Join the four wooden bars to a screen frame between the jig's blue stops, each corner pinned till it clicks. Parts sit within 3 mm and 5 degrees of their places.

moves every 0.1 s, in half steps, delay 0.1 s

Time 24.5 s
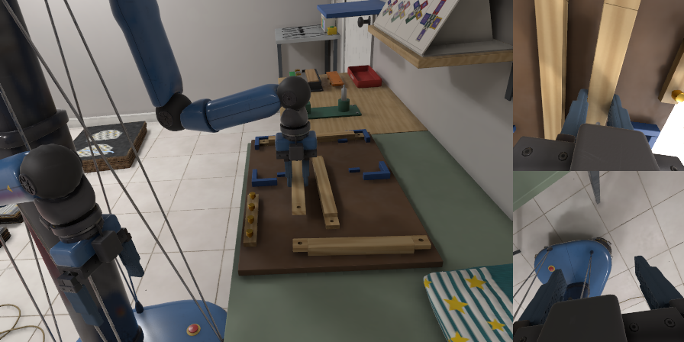C529 R436617359514599495464500407094e360576402 L516627451501600500400501507029e443583479

L464502439498506501500
L476508455498504499500
L486518475500504500500
L494528492
L498530499
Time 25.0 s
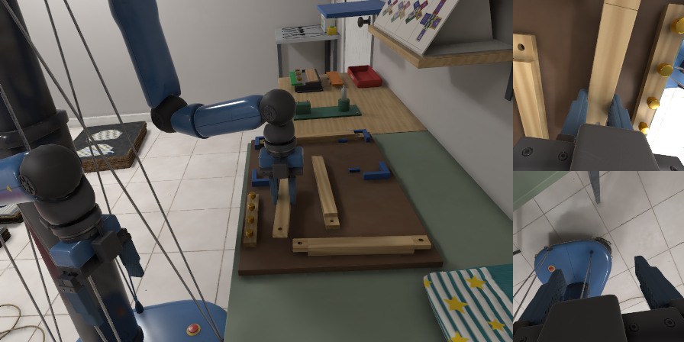C529 R436617358514599495464500407094e360576402 L508629436500600500401500513029e441583477

L500526500
L500514500
hold
hold
L500500500500500500512
hold
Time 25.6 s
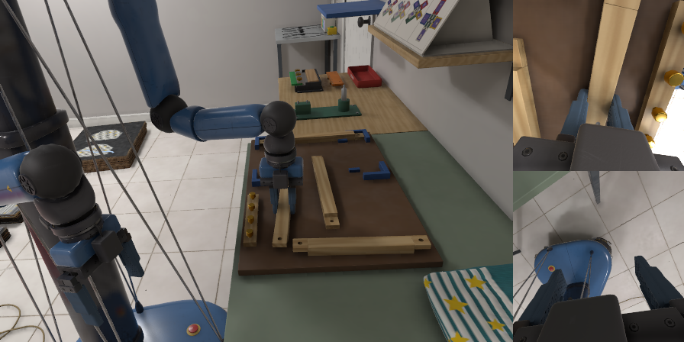C529 R436617359514599495464500407094e360576402 L508634436500600500401500513029e440583478

hold
hold
hold
hold
L499488502
L499468502
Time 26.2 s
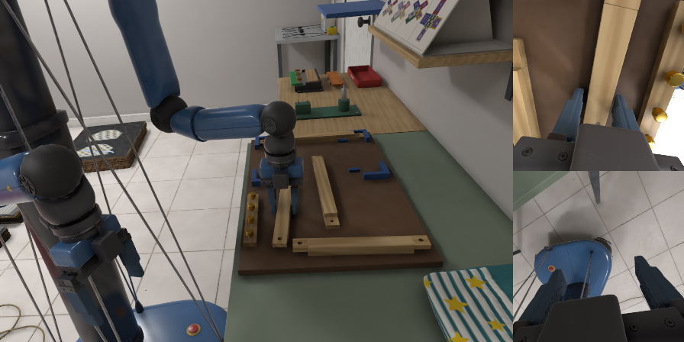C529 R436617359514599495464500407094e360576402 L508635436500600500401500513041e440583477

L508460515500498500509
L523464542
L536474569500496500500
L545486586500496500500
L549494596500494500500
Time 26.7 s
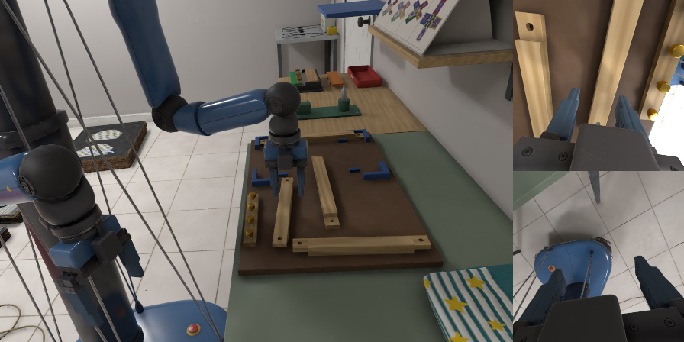C529 R436618358514599495464500407094e360576402 L512626444500600500401500511050e441583478

L550496598500494500500
L553494597502494501500
L553494597
L551494596502496499500
L548494593501494498500
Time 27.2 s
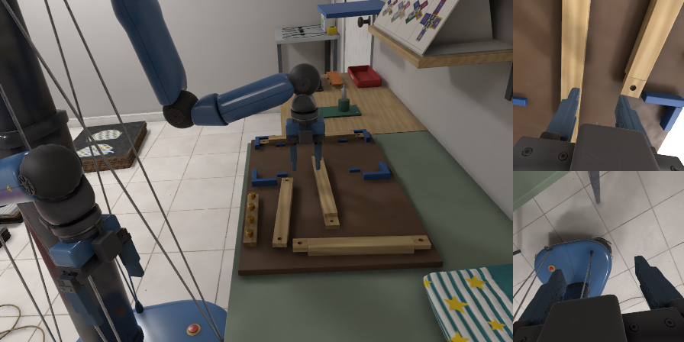C529 R436617359514599495464500407094e360576402 L526624471500600500400500506050e449582481

L541496579
L531496559502496501500
L519498535
L509498513
hold
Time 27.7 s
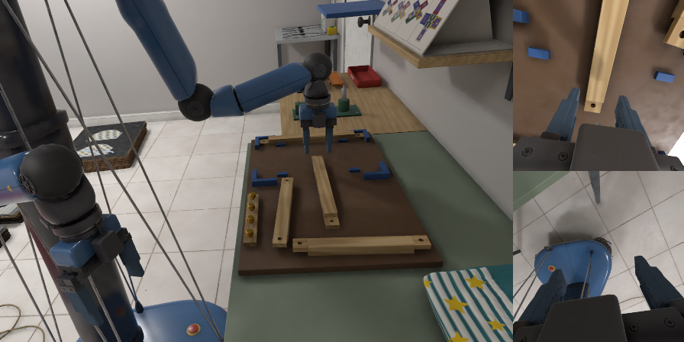C529 R436617359514599495464500407094e360576402 L536624490499600500400499502050e457579485

hold
hold
L499502481
L497504460
L496506434
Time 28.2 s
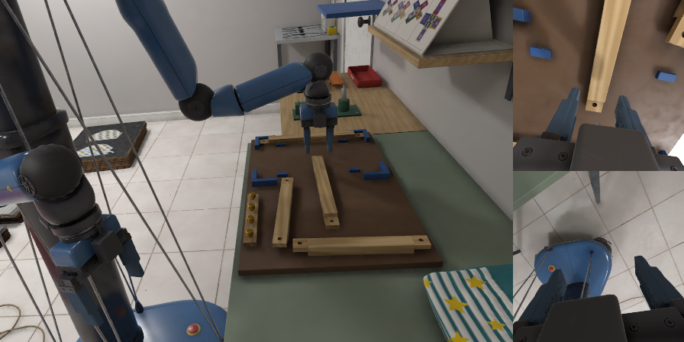C529 R436617359514599495464500407094e360576402 L536624489500600500400500502050e457579485

L498508416
L498510410
L497512412
L498522430
L498532456
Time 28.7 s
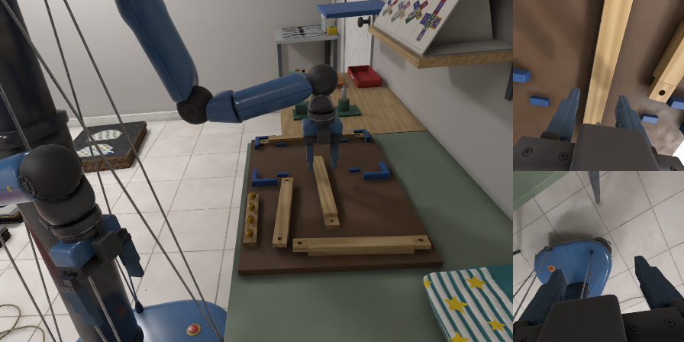C529 R436617358514599495464500407094e360576402 L535626467500600501400500502050e457579479

L499536477
L500534492
L500522500
L500506500
hold
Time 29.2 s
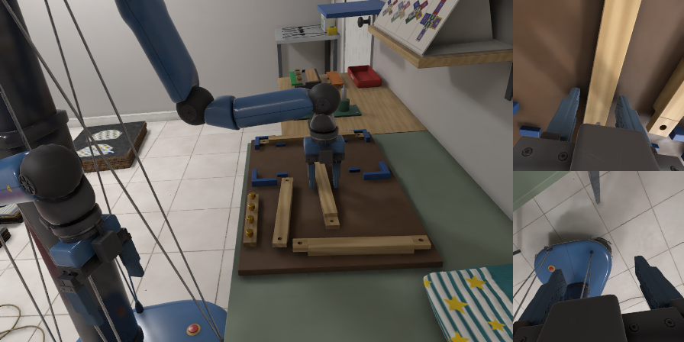C529 R436617359514599495464500407094e360576402 L535635460500600500400500502050e457579478

L500498500499500498460
L500500500499500498460
L500500500500500500460
hold
L500498500500500500460
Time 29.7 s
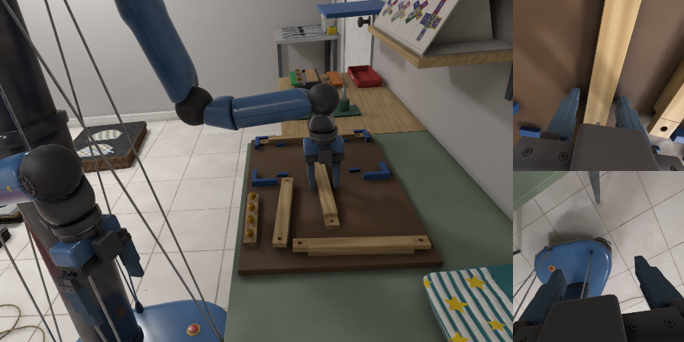C529 R436617359514599495464500407094e360576402 L535635460500600500400500502046e457579478

L500498500500500500468
hold
hold
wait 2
L500482500
L499466502
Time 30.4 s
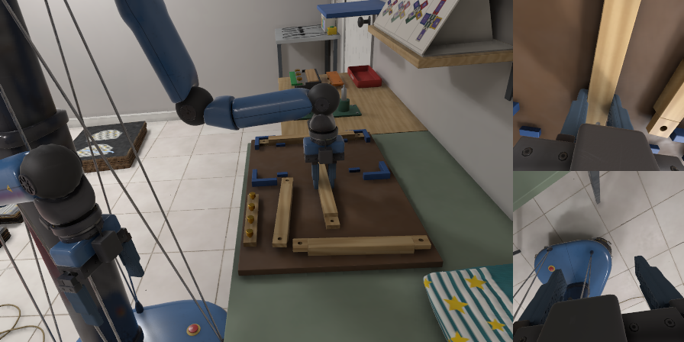C529 R436617359514599495464500407094e360576402 L535634460500600500400500502029e457579478

L497468516500488500500
L498478529500478500500
L499488525500476500500
L499496510500478500500
L499498504500480500500
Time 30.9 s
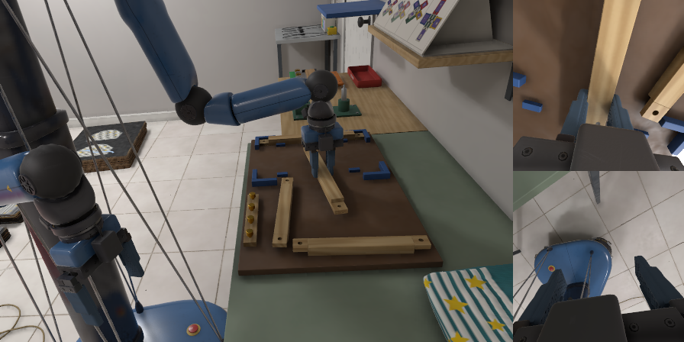C529 R436617359514599495464500407094e361576402 L535628465501600500401501487029e457579479

L499498502500480500500
L499498504500474500500
L498500506500466500500
L498500506500462500500
L500498506499462502500
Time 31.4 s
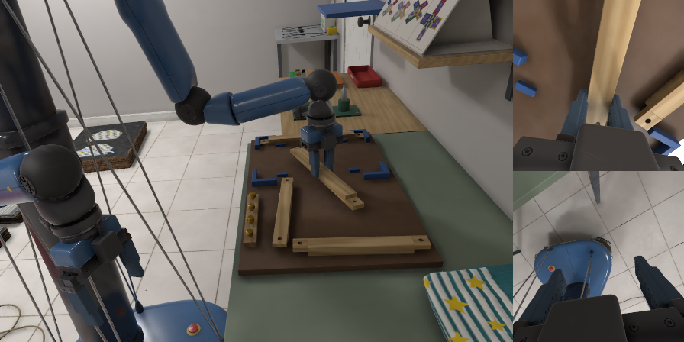C529 R436617358514599495464500407094e360576402 L535628466501600500408501462029e456580479

L500498506499462502500
L499498504500464500500
L499498504502464501500
L500498506500462500500
L500498508500462500500
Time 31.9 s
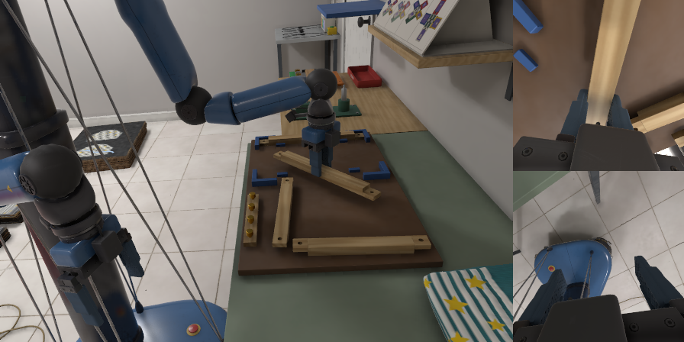C529 R436617359514599495464500407094e360576402 L535628467500600500427500432029e456580480

L498500508500462500500
L498500506500462500500
L500500506500464500500
L500498506500464500500
L501498504500462500500
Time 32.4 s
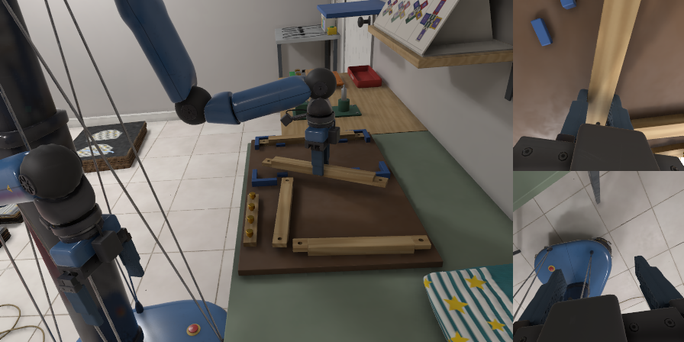C529 R436617359514599495464500407094e360576402 L535628469500600500456500410029e456580480

L499500504500462500500
L498500506500464500500
L498498506500464500500
L500500508500466500500
L499502518500480500500
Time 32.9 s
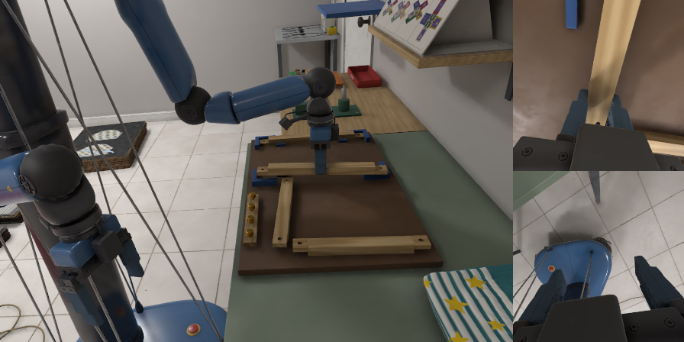C529 R436617359514599495464500407094e360576402 L534628471500600500491500400029e456580481

L498504529
L498502522500498500500
L500500508
hold
hold
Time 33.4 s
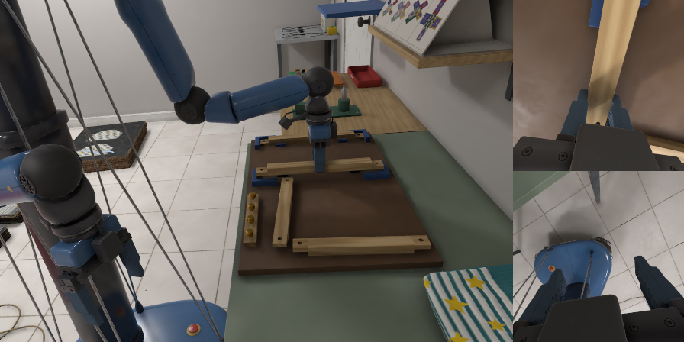C529 R436617359514599495464500407094e360576402 L534629475500600500498500400029e455580482

hold
hold
L500504500
L499512498
L499518498
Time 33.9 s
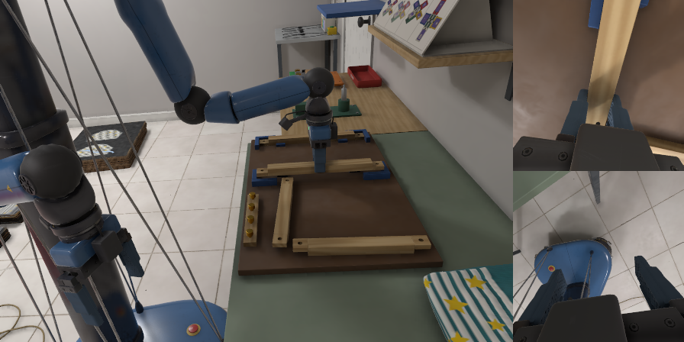C529 R436617359514599495464500407094e360576402 L534630475500600500497500400029e455580482

L499520498
L501518498
L501516498
L501508498
hold
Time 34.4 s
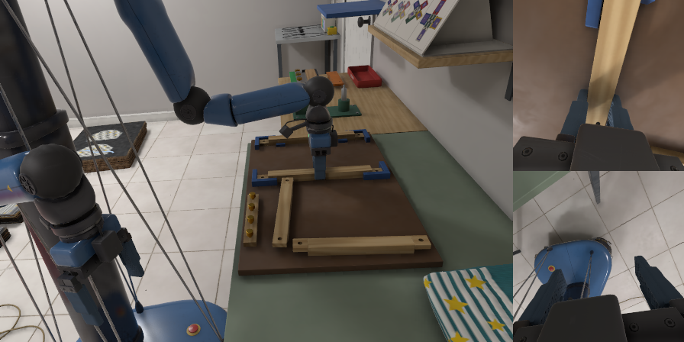C529 R436617359514599495464500407094e361576402 L534635475500600500497500400029e455580482

L499500498500500500500
hold
L499500498500500500512
hold
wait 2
L500496500
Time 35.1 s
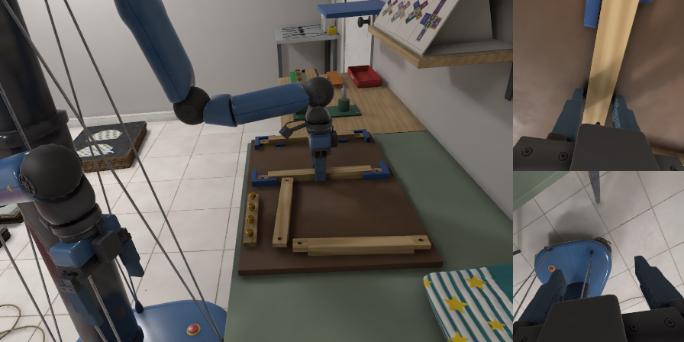C529 R436617359514599495464500407094e360576402 L534635474500600500497500400041e455580482

L499478502
L499462498
L495462474
L493470446500500500509
L490482422500502500500
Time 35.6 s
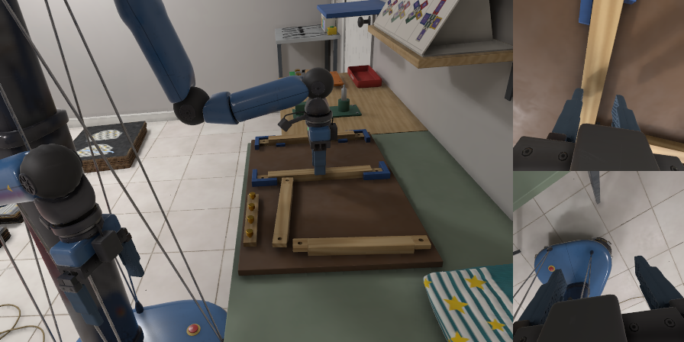C529 R436617359514599495464500407094e360576402 L533628471500600500497500400041e455580481

L485490408
L485494404
L485496404500502500500
L485496404
L485496404
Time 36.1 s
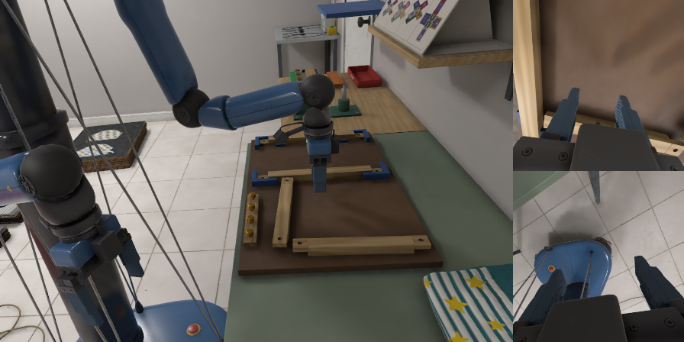C529 R436617358514599495464500407094e360576402 L530625445500600501496501400050e456579474

L485496404
L484496406498502501500
L485494404
L487494404500502500500
L487496411500502500500
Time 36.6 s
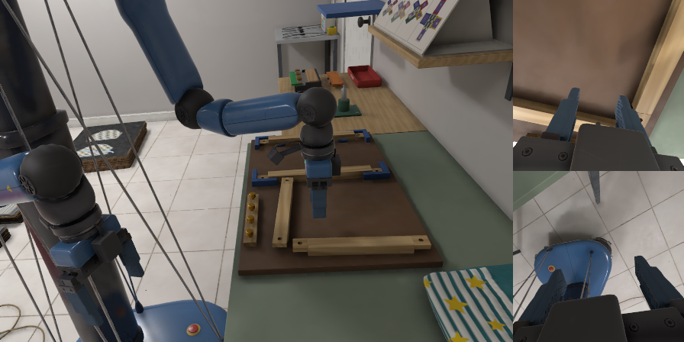C529 R436617359514599495464500407094e360576402 L526624418500600500495500400050e460576464

L486496419
L489496438
L494496457
L498498479
hold
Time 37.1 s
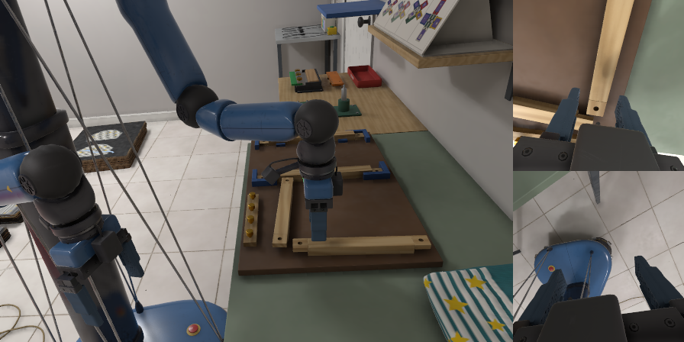C529 R436618358514599495464500407094e360576402 L523623401500600501494501400050e464572454

hold
hold
hold
L519502499
L543506496
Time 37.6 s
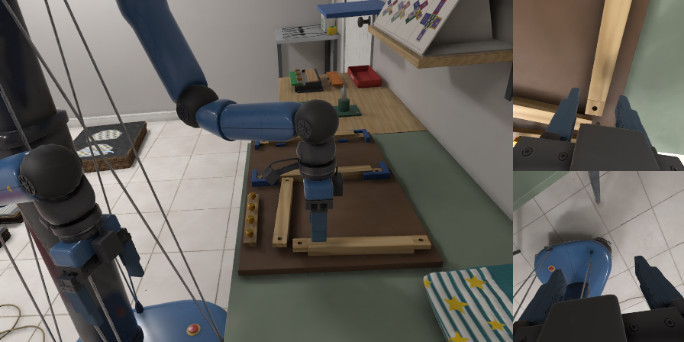C529 R436617359514599495464500407094e360576402 L524624401500600500494500400050e464572454

L566510495
L581514495
L573524494
L551532496
L527538500
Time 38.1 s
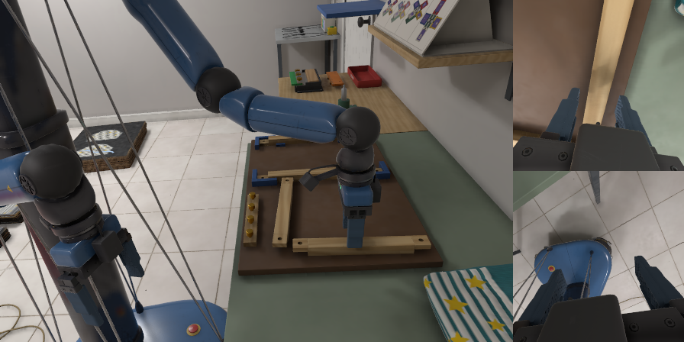C529 R436618358514599495464500407094e360576402 L541629399499600500494500400050e477562448

L510534501
L500520500
L500506500
hold
L500500500500500500460
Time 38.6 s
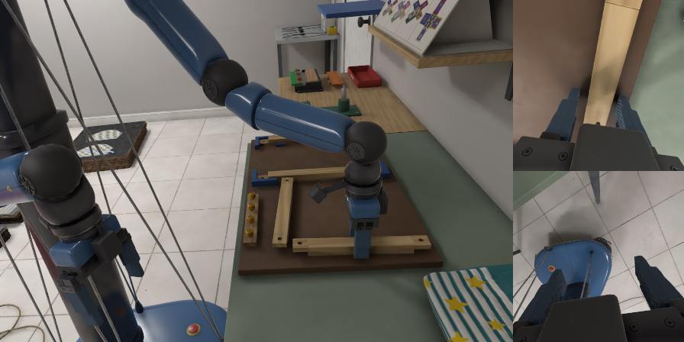C529 R436617359514599495464500407094e360576402 L544635400500600500494500400050e481557446

L501498498500500500460
L501498498500500500460
L500500500500500500460
L500500500500500500468
hold
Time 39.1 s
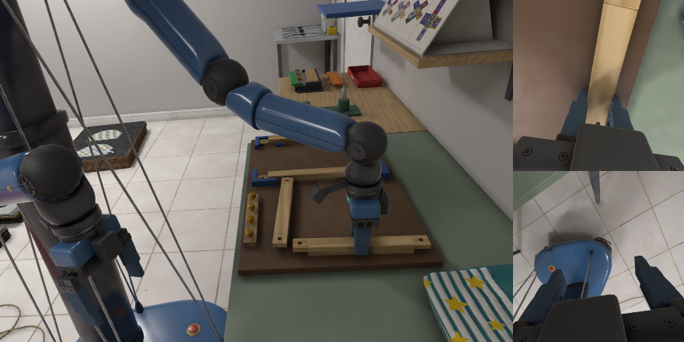C529 R436617358514599495464500407094e360576402 L544635399500600500494500400029e482557445

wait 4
L500478500
L501460504500502500500
L507462527500510500500
L512474551500518500500
L519486564500526500500
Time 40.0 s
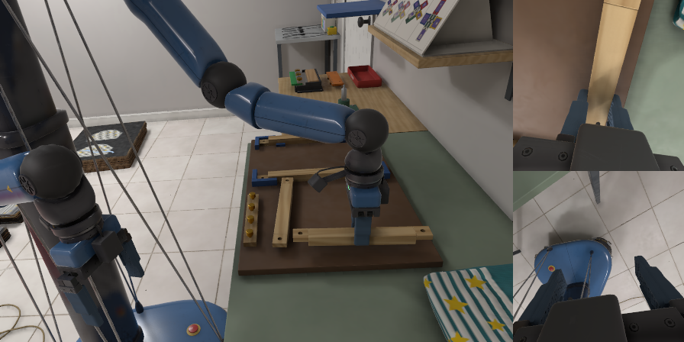C529 R436618358514599495464500407094e361576402 L545629402500600500491500400029e480559448

L521496569500534500500
L522500575500536500500
L520500579500534500500
L522500580500534500500
L522498580502536501500
